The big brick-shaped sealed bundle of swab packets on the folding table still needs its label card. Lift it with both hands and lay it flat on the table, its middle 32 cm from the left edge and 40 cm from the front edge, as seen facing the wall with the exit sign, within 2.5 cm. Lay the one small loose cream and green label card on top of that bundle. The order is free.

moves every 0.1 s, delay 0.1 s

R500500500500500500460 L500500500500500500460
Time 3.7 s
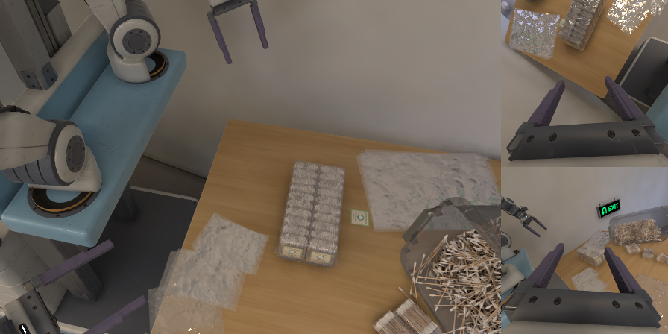C551 R459633312578507563556537426080e412563305 L500641449532590470409521466080e423543445

R505503503500500501460 L503503498499499501460
R513508507499501503460 L508507495497497502460
R526516514498502506460 L517514490494494503460
R539524521497503509500 L525522485490491505468
R548530526496503511500 L531528481488489506500
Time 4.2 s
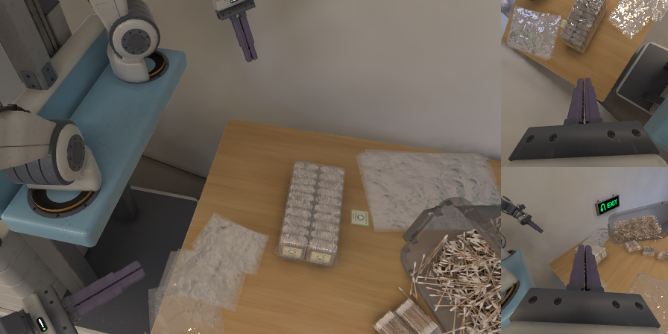C551 R464636315578511562554539425000e414563306 L503644447531589468410517461000e427542448

R552534528495504513500 L534531479487488506500
R552536528495504513500 L534532479487488506500
R552538529495504514500 L534532479486488506500
R551539528495504514500 L534533479486488506500
R551539528495504514500 L533534480486487507500
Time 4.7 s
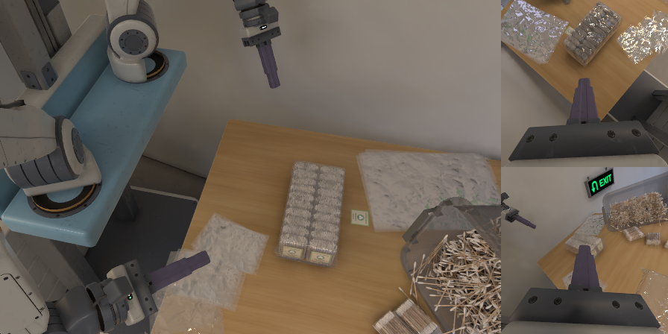C551 R486651327577529557543542420000e430562309 L518657438529585456417499444000e453544455

R551540528495504513500 L533534480486487507500
R550541528495504513500 L533534481486487506500
R550542527495505513500 L533535481486487506500
R549542526495505513500 L532535481487488506500
R549543526495505513500 L532536481487488506500
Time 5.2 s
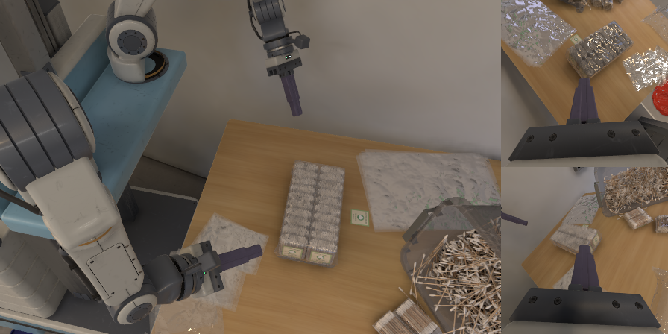C551 R508668339573547550530544415000e452565315 L532672430530578445430478432000e480555459

R549543526496504513500 L531536482486488506500
R546542525496504512500 L529535483487488506500
R543539523496504511500 L527532485488489506500
R535532519496504509500 L522527487490490505500
R527524514497503507500 L517521491492493503500
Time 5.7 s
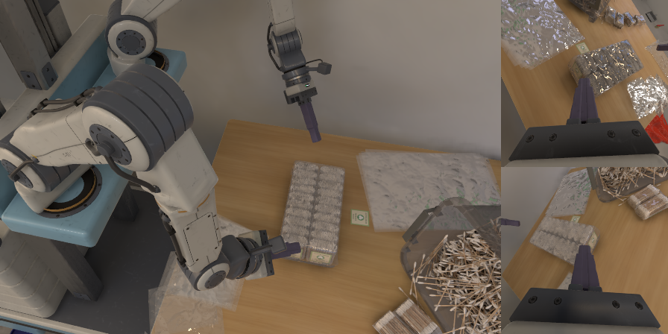C551 R527686350565563543517542411000e473573328 L544687423533570436445459427000e499572460

R516515509498502505500 L510513494495495502500
R508508504
hold
hold
L500500500
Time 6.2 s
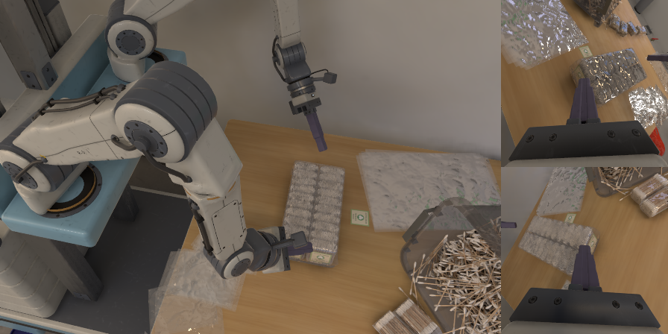C551 R533692353562567540513541410000e479577334 L548692421535567434450453427000e504579460

hold
R500501500 L500502500
R500508500 L500508500
R500517500 L499517500
R499527499 L499527499
R499532500500499500500 L498532498
R500529504 L497529493
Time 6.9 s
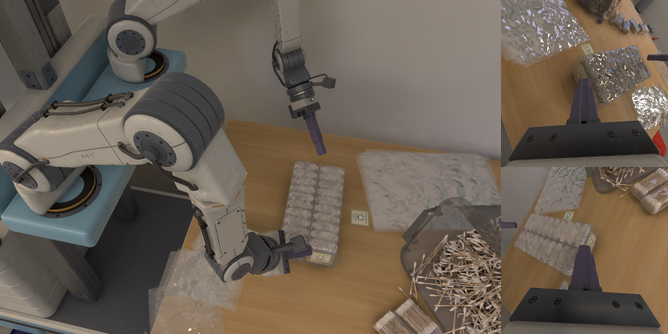C551 R533696353562567540513541410000e481581333 L547696421535567434450453427000e507583460

R501522509 L496522489
R502512511 L496512488
R502506511 L497505489
R501503509500500500500 L497502491500500500500
L497502492
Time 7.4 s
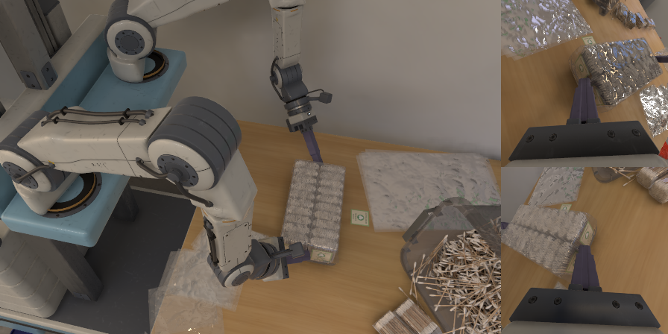C551 R533704355562567540513541410000e486589332 L547704418535567434450454426000e511590458

hold
hold
R501498508 L497498492
R501492508 L497492492
R501482507 L497482491
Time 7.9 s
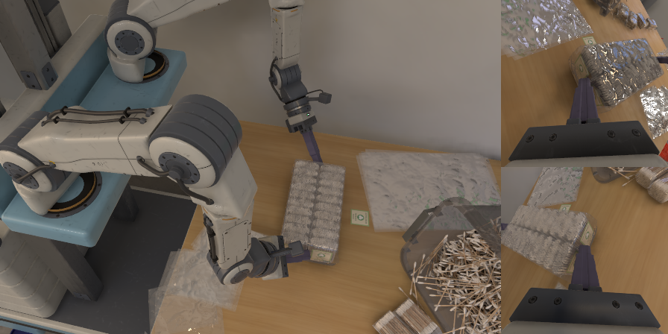C551 R533704355563568539512541409000e486588333 L547704418536567435451455425000e511590458

R501472505 L497472489
R502469501 L498469485
R502470496 L498470480
R502475493 L498475477
R502481492 L498481476
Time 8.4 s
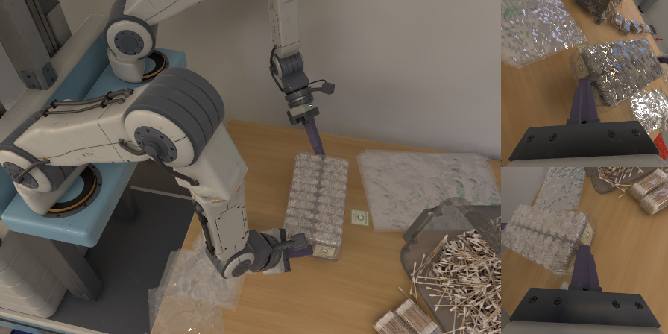C551 R533694352562568538512540409000e480579334 L547694415536568436451455425000e506581455

R502488497 L498488481
hold
hold
hold
hold
R500499501502500499500 L500499484498504500500
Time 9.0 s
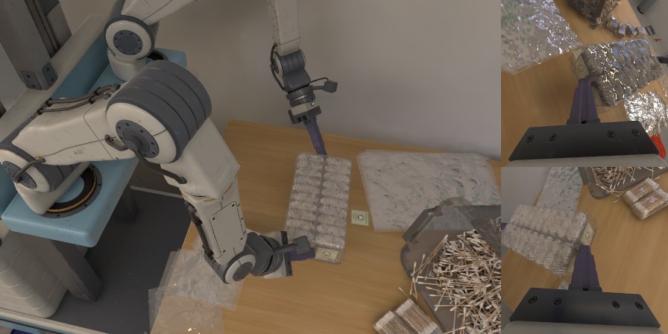C551 R533690349562568538512540409000e477576332 L547690412536568436451455425000e503577452

R497500494502503499500 L503500475498507500500
R494500482502507499500 L508500461498511500500
R491501473502510499500 L512501450498514500500
R490505467501512499500 L514505442498516500500
R489510468501513499500 L514510440498517500500
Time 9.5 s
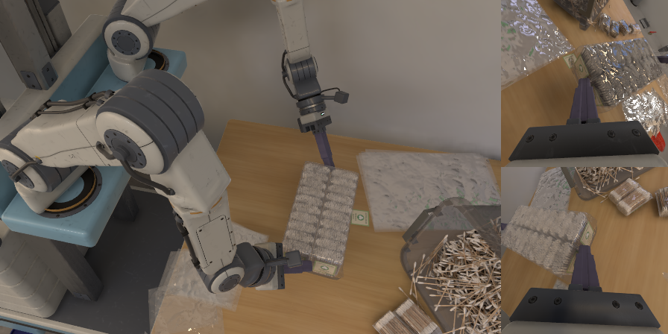C551 R531691340566568531502540408000e475576329 L551691401529568433444455431000e505579447

R490518474502513499500 L512517446498516500500
R491524481502512499500 L510523454498515500500
R494527491502508500500 L505526466497512500500
R497526498501504500500 L501525477
R500520503 L498520485
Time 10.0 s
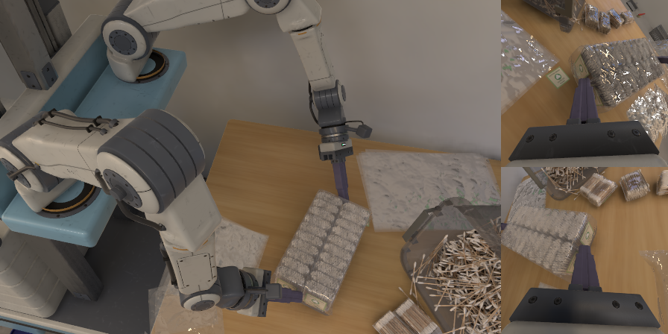C551 R526700328571568519485540410000e475582320 L557700385516568428432455442000e510591437

R502515505 L496515489498503500500
R503508506
L495503492
hold
hold
R501501502 L496501495
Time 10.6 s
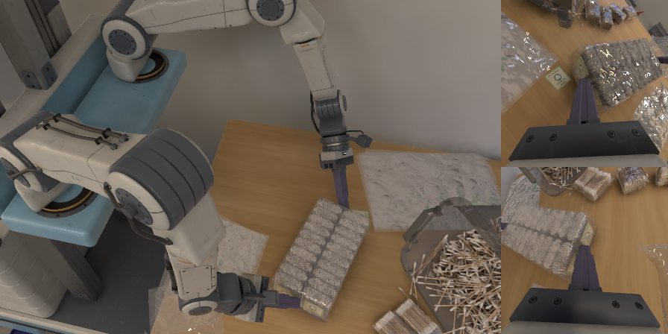C551 R526704328572568517484540410000e478588318 L558704383515568428431455443000e513598436

R497499497 L498500498498503500500
R492495489 L501499504498508497500
R487490483 L505498511499513492500
R484481482 L510497517500516488500
R483475487 L511497519500518487500
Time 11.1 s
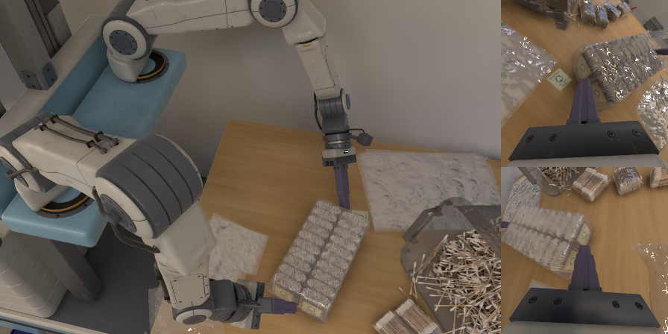C551 R523702324572567519486541410000e475587315 L559704385511566426423458451000e514599438

R485470493 L512499519500519486500
R485468497 L513500518500519486500
R486467500 L513502518500519486500
R486466500 L514503517499519486500
R487467500 L514504517499519486500
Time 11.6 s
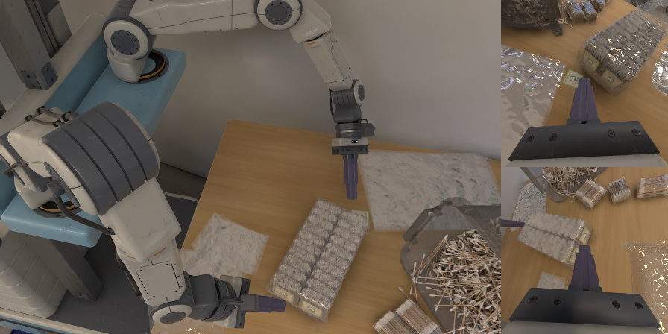C551 R516689321572567519486541410000e465575315 L564704393504564424406476475000e516605444

R487467500 L514504516500519486500
R488469500 L513503516500518486500
R489472500 L511503514500516488500
R491479500 L509503512500512491500
R493485500 L506502508500509493500
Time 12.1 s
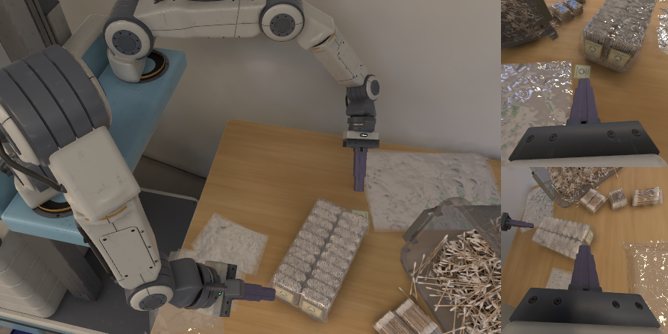C551 R511676321572567519486541410000e455563321 L570706400496564423400495501000e518614449

R496491500 L504501504
hold
hold
hold
L499503486500500500540
L499506472500500500540
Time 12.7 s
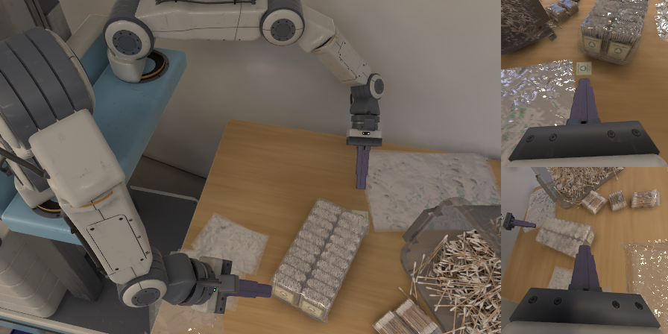C551 R510673321571567519486541410000e451559323 L571706401494564424400500507000e518618450

L498510463500500500540
L498512463500500500525
L498514470
L499516478
L500515487
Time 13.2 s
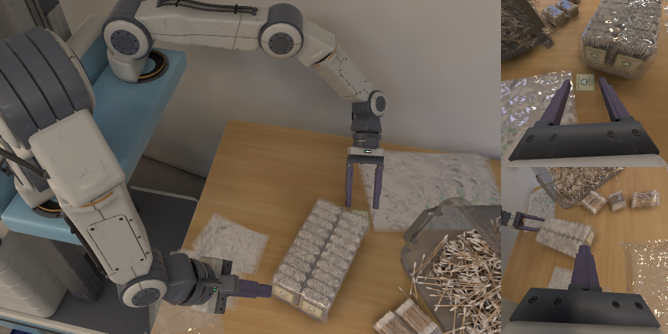C551 R510673321571567519486541410000e451559323 L570710388494564424400500508056e518622443

L500514493
L500510497
hold
hold
hold
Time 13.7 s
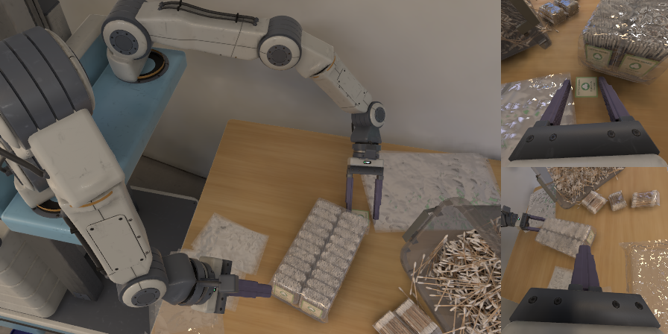C551 R510673321571567519486541410000e451559323 L571714385495564423400501508055e518627441

L498503501
L498502501
hold
hold
hold
L499502501501500501483
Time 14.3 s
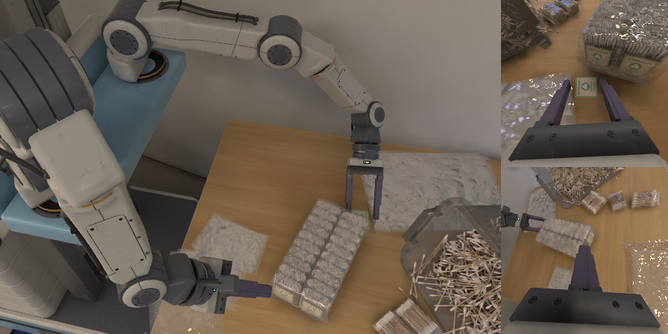C551 R510673321571567519486541410000e451560323 L571714385495564423400501507056e518626441

hold
hold
hold
L498502500
hold
hold
hold
hold
hold
L499502501
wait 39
L499499501
L499493501
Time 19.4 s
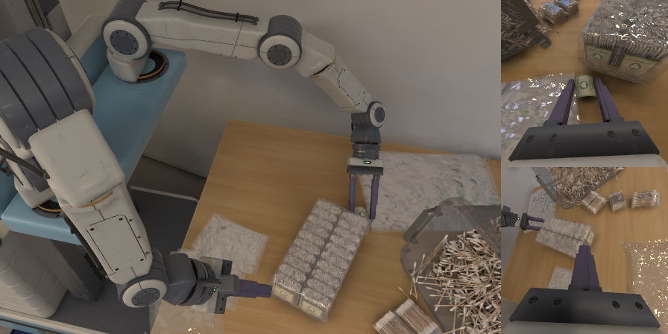C551 R510673321571567519486541410000e451560323 L570714385495564424400500507039e518626441

L499482500500500500500
L500467500
L500458500
L500454500
L500463500
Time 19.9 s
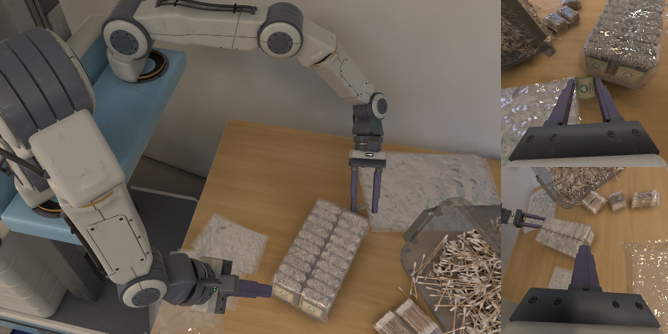C551 R510673321571567519486541410000e451559323 L570705385495564423400500507039e518617441

L500477500
hold
hold
hold
hold
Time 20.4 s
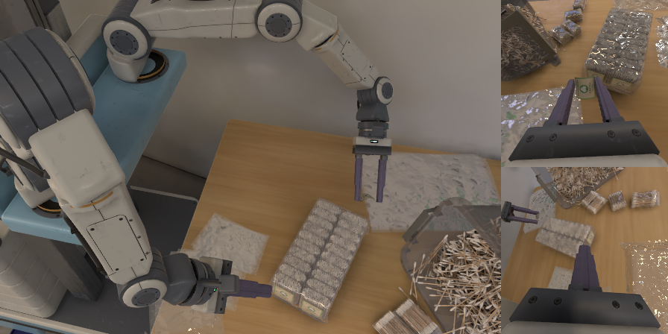C551 R510673321571567519486541410000e451560323 L570695385495564424400500507039e517609441

L497493498
L494485495
L487474488
L479470480
L470476472
L463486466
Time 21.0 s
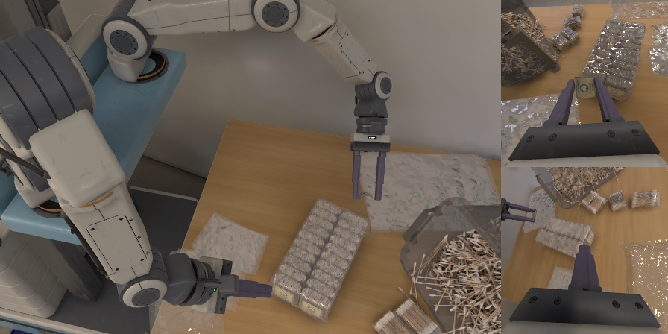C551 R510673321571567519486541410000e451560323 L567689381495564423400500507039e514601439

L459496464
L458501463
L459505463
L462509463
L469514467
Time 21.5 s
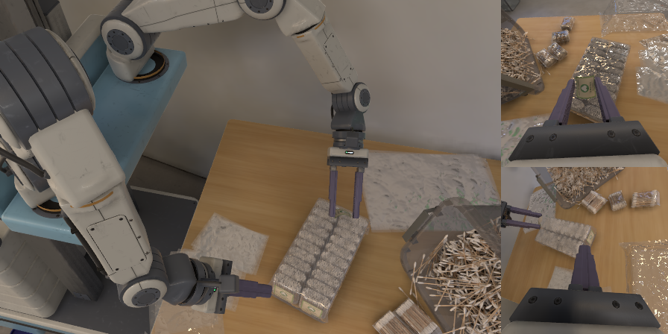C551 R510673321571567519486541410000e451560323 L550686366495564423400500507039e508590429

L477519473
L486519482
L494516488
L498509493
hold
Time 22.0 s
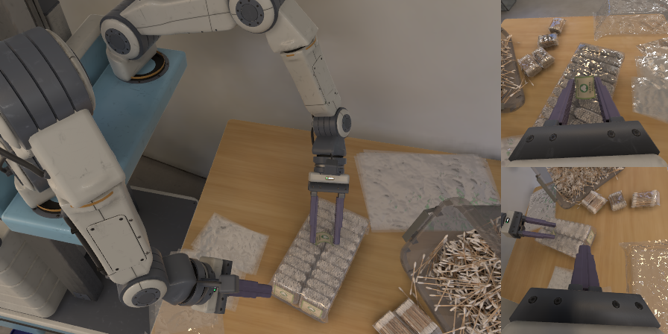C551 R510673321571567519486541410000e451559323 L541693355494564424400500507039e506592421

hold
hold
R500500501500500500540 L500500501500500500540
R500500501500500500540 L500500501500500500540
R500500500500500500540 L500500500500500500540
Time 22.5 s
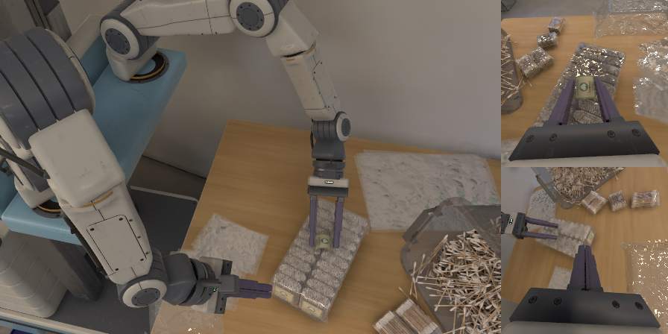C551 R510673321571567519486541410015e451559323 L541694354494564424400500507039e506593420

R500500500500500500540 L500500500500500500540
L500500500500500500540
L500500500500500500524
hold
hold
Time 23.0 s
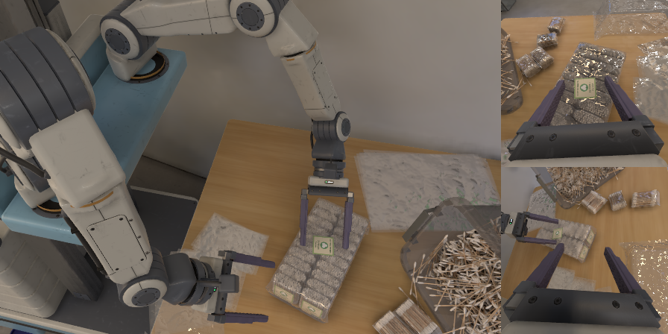C551 R510673321571567519486541410080e451560323 L541694354494564424400500507080e506593420

L500498500
L500491501
L500482502
L501468508
L501457515
L502449523
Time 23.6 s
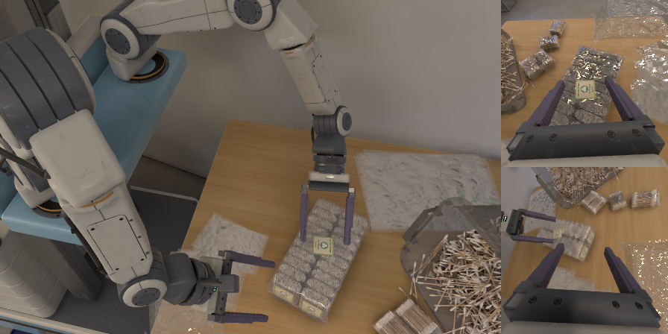C551 R510673321571567519486541410080e451560323 L541689355495564424400500507080e504589421

L502450526
L502458523
L501469517
L500482510
hold
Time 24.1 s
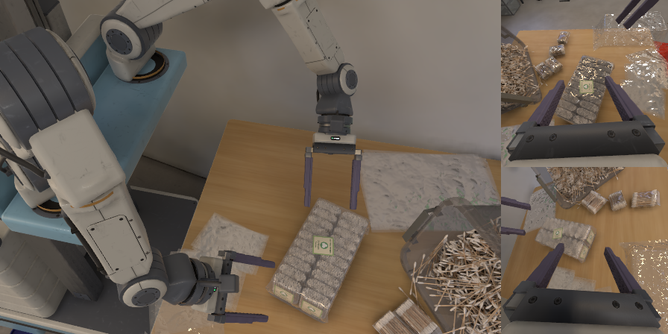C551 R510673321571567519486541410080e451560323 L542670364495564424400501507080e498575429

hold
L500499500
hold
hold
hold
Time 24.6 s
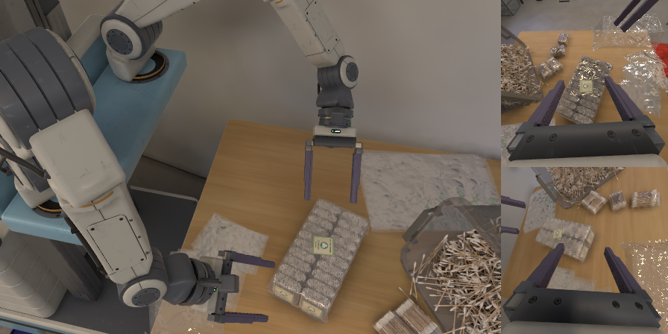C551 R510673321571567519486541410080e451560323 L542668366494564424400500507080e497573430

hold
hold
hold
hold
hold
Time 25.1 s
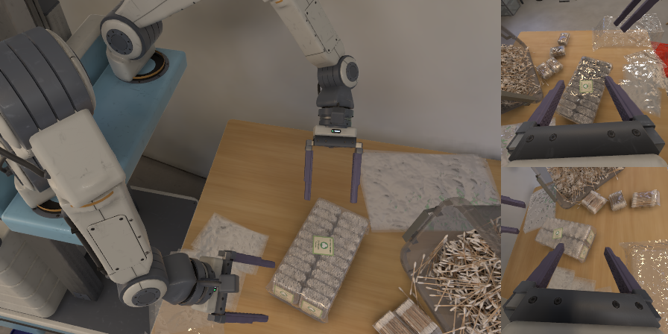C551 R510673321571567519486541410080e451560323 L542668366494564424400500507080e497573430

done
